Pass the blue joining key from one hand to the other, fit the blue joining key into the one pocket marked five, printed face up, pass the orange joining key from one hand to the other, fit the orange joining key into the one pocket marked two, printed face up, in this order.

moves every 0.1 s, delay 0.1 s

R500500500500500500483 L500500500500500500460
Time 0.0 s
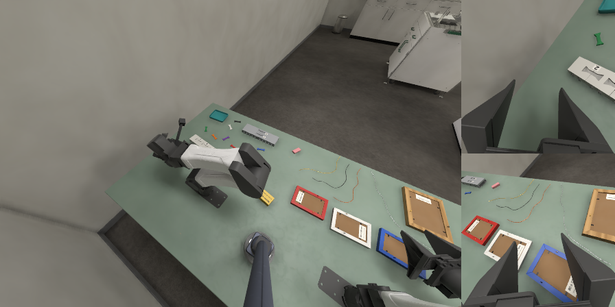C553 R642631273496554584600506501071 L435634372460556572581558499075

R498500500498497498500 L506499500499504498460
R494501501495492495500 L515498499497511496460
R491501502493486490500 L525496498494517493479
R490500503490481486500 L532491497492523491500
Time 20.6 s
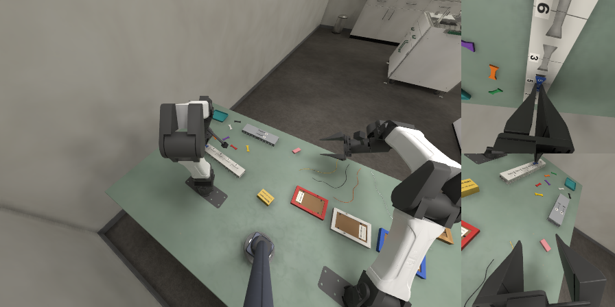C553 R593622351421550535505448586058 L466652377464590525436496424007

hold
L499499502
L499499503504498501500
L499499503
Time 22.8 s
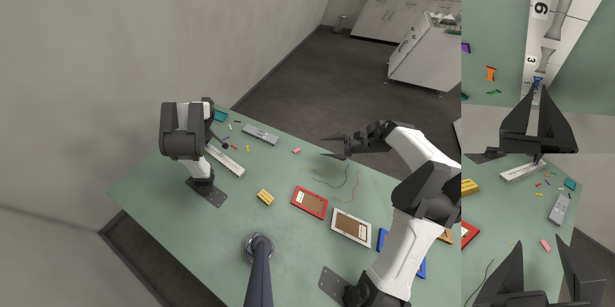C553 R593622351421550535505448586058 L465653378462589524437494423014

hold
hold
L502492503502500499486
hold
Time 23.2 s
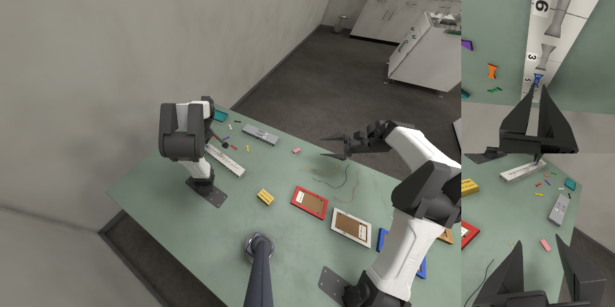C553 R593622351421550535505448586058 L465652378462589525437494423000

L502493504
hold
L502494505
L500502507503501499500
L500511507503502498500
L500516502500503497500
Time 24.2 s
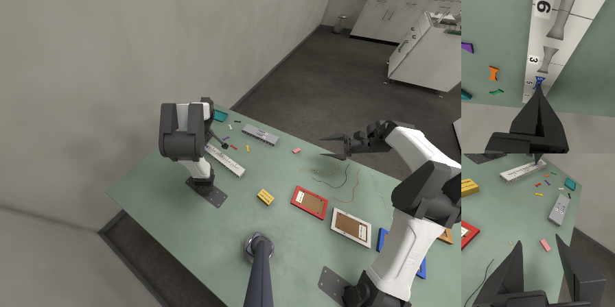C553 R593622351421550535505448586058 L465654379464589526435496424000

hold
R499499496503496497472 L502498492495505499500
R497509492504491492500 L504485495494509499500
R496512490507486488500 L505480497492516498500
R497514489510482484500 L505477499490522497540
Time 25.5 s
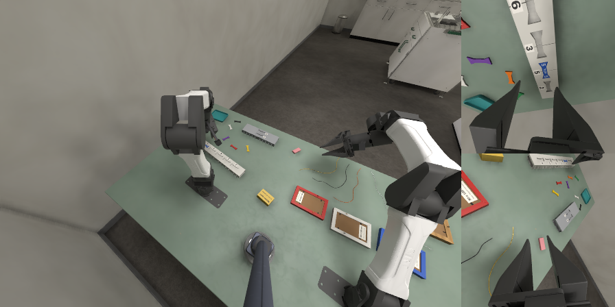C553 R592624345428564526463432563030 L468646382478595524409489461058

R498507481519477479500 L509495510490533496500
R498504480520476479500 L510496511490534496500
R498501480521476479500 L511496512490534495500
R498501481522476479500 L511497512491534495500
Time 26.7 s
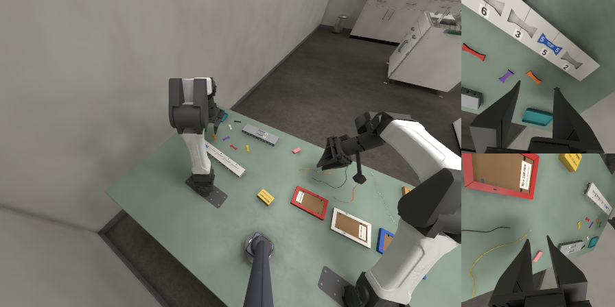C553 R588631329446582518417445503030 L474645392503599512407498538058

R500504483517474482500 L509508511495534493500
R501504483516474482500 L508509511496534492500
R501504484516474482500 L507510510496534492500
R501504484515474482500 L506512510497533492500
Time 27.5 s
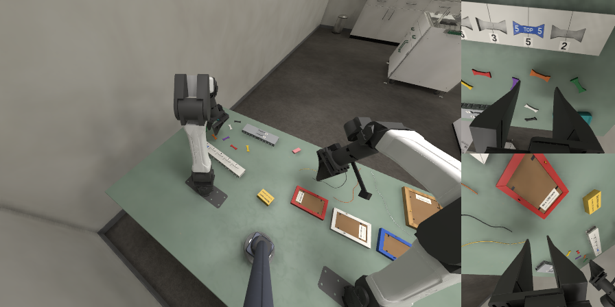C553 R585635318461591516414470458030 L475650396516599501437510577058

R502502490514473483500 L499517499498509497500
R502501491513473483500 L499514499
R502500492512474484500
R501500493511475485500
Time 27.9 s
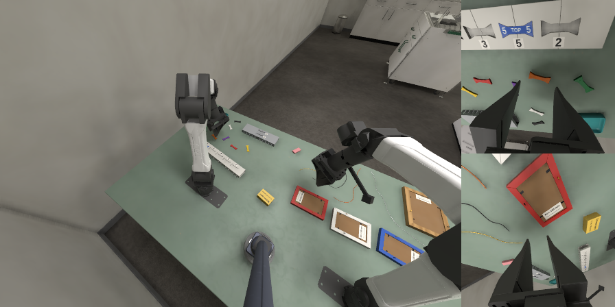C553 R584636315468593516423484438030 L475653397518598498444512582058

R500499494510479488500
R498499494508484491500
R499498495506489494500
hold
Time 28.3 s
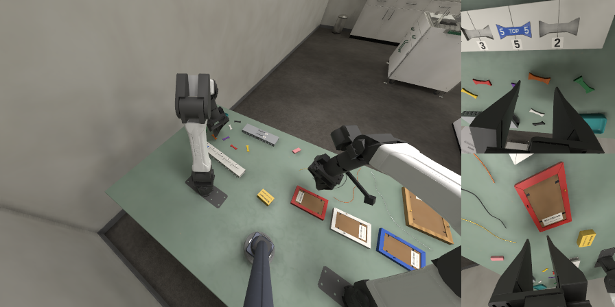C553 R583637312474595516434495425030 L475653397518598498445511583058

R500497500
R501497501503497498500
hold
R500498500
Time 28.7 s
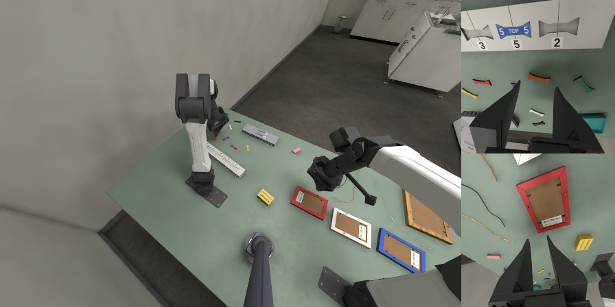C553 R583637312475595517437497423030 L475653397518598499445511583058

hold
L500508500501502501500
L501509502503504502500
L502513501
L502515499502503502500
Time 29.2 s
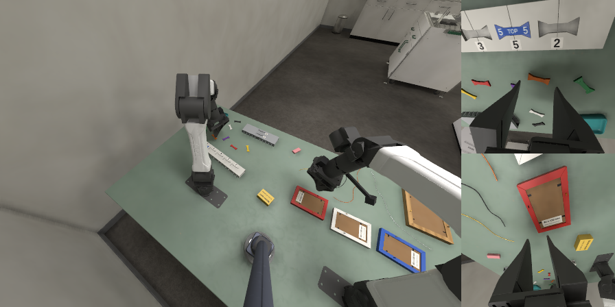C553 R583637312475595517437497422030 L476655397518598499446511583058

L502515498
L503513497501501502500
L504510495500500501500
L506507493500499501500
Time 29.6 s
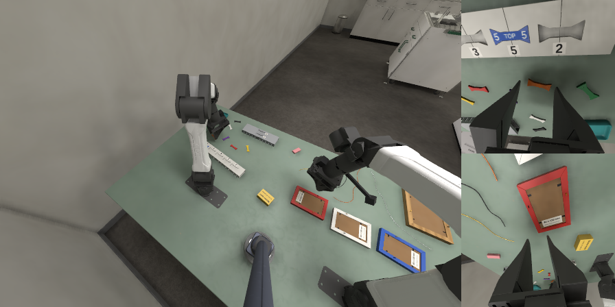C553 R583637312475595517437497422030 L476658396517599499447510584058

L507503492500497501500
L509501490501496501500
L512500485501494500500
L515500479501492499500
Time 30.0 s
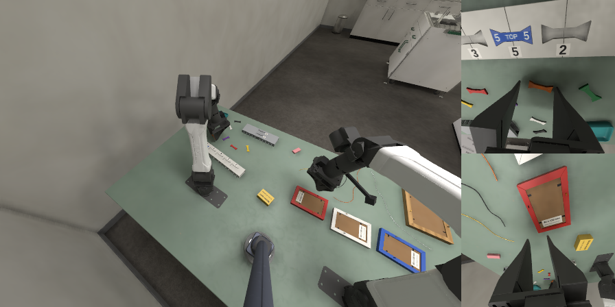C553 R583637312475595517437497422030 L477658395515599502445507583058

L520499473500491499500
L523499468499489498500
L525499467500489499500
L525500470501489499500
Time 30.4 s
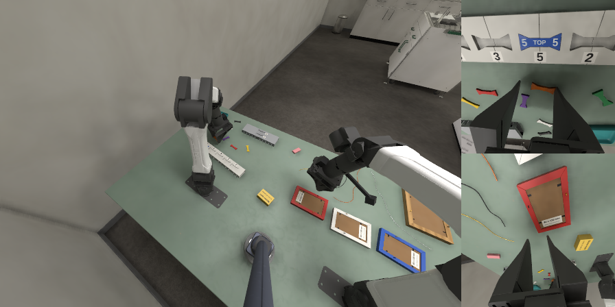C553 R583637312475595517437497422030 L481658388515599501440508580058

L525500472502489499500
L523500474
L519500478
L515500481501495500500
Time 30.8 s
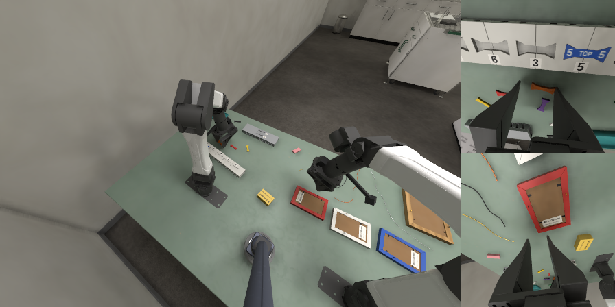C553 R583637312475595517437497422030 L488658380516599502435509576058

L510500487501497500500
hold
hold
hold
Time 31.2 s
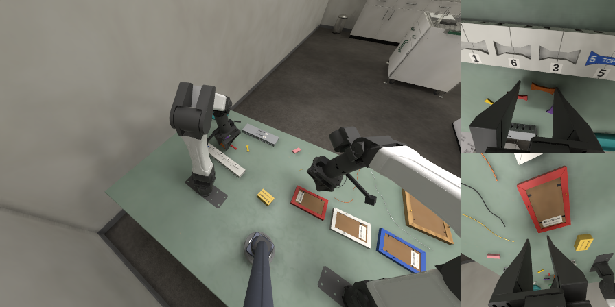C553 R583637312475595517437497422030 L490658378516599502434509575058

hold
L506501495501498499500
L511501492502496499500
L516502486502495499500
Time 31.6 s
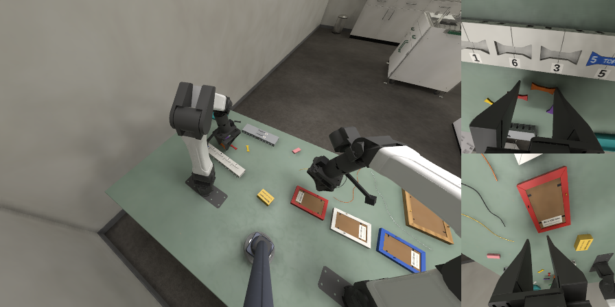C553 R583637312475595517437497422030 L490658378516599503434509574058

L520502480
L524501476501494500500
L526501472501493501500
L529501470501492501500
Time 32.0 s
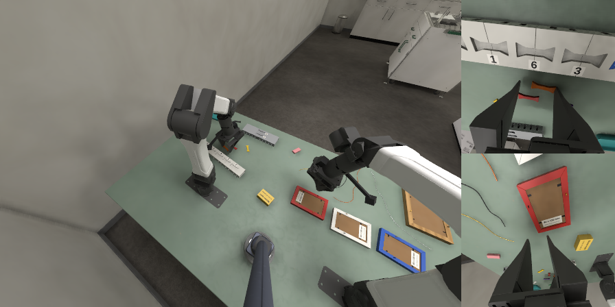C553 R583637312475595517437497422030 L496658373517599504433509573058

L530501469502492501500
L531501468502492500500
L531501467502492500500
L529501470
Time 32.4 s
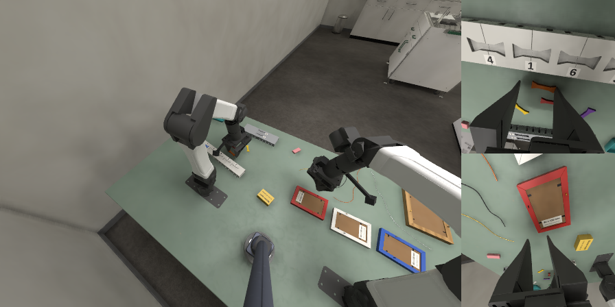C553 R583637312475595517437497422030 L504659364516599505431508572058

L526501474502494499500
L521502479502496499500
L516502484502498499500
L510502489
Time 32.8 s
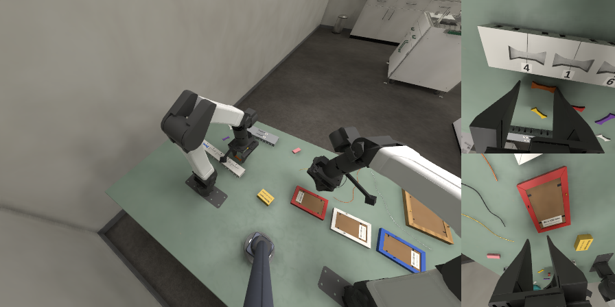C553 R583637312475595517437497422030 L511659358516599506430507571058

hold
hold
hold
L508500492497497498500
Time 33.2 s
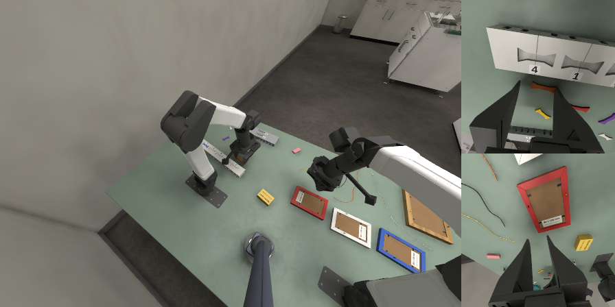C553 R583637312475595517437497422030 L512659357515599507429506571058

L513498489496495497500
L520498485497493497500
L526498481498492497500
L532498477500492497500
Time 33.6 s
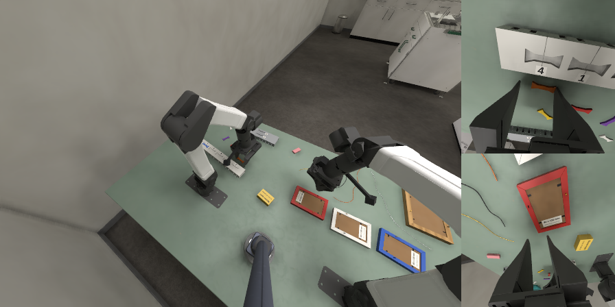C553 R583637312475595517437497422030 L514658355516598506428507569058

L537499475501492498500
L540500474502492498500
L542501474503492498500
L542501475
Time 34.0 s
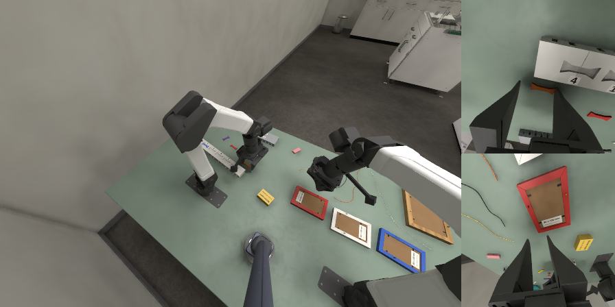C553 R583637312475595517437497422030 L522658346517598506426508567058

L541501474
L538501476
L533501477501495499500
L525500481
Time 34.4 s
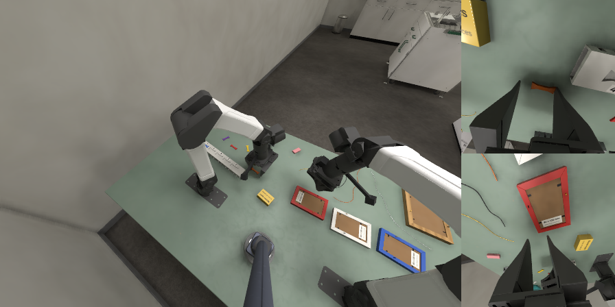C553 R583637312475595517437497422030 L532658339518598508425508566058

L517499485500497500500
L506494490500498501500
L499487494500499502500
L498479499500500501500
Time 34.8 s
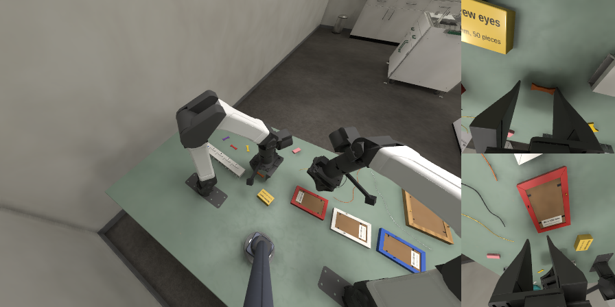C553 R583637312475595517437497422030 L535658335517598507424508565058

L499472503500501499500
L501473505
L502476505
L502483503500501497500
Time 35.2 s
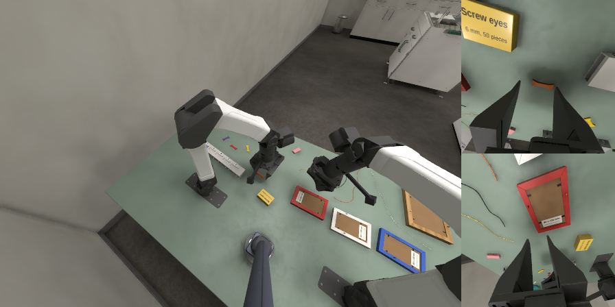C553 R583637312475595517437497422030 L535653336518598508425508565058

hold
hold
R500498501 L492482497497502502500
L484471494495503504500
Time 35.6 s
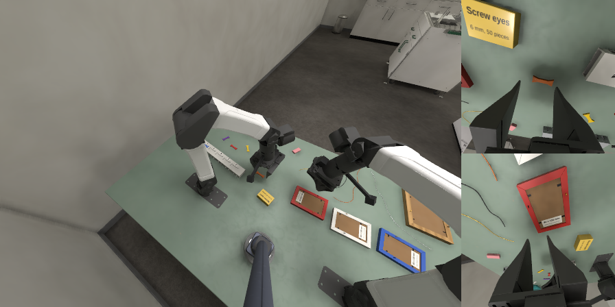C553 R583637312475595517437497422030 L534652335516598507425508565058

R501499502502500499500 L477456497490502504500
R500499503502501499500 L472444503486500502500
R494498506501503498500 L468440515484498499500
R487498511501505498500 L464442525482497497500
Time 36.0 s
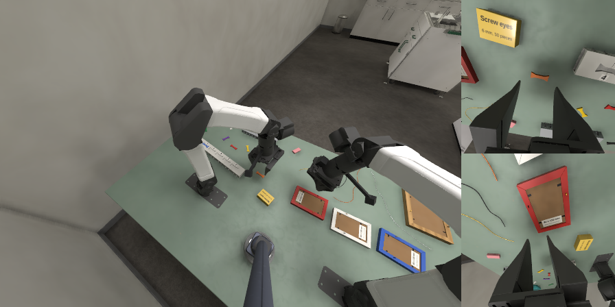C553 R583637312475595517437497423030 L530642337515599501424511564058

R474499518501507498500 L460448532482496494500
R461499526501507498500 L459453536482496491500
R450503531500507498500 L460458539484495488500
R443506532499507498500 L462461542485494485500
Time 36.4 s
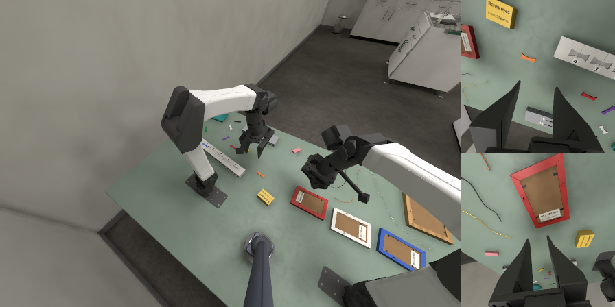C553 R576636315477596518435498424030 L520630350521597491418523553058

R440508531 L465467543487492483500
R441509529498507498500 L469474543488491482500
R443511528 L472482538490489482500
R444514527498506497500 L477488533493488483500
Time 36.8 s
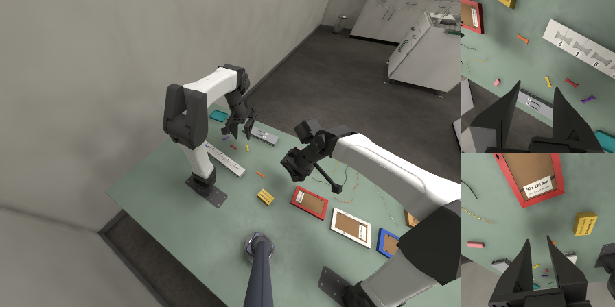C553 R559638324477596518433498425030 L510623363535593487416537539058

R445518527 L483494524496490486500
R445524526 L489499515497492489500
R447529527498504497500 L495501509499495492500
R451534526499503498500
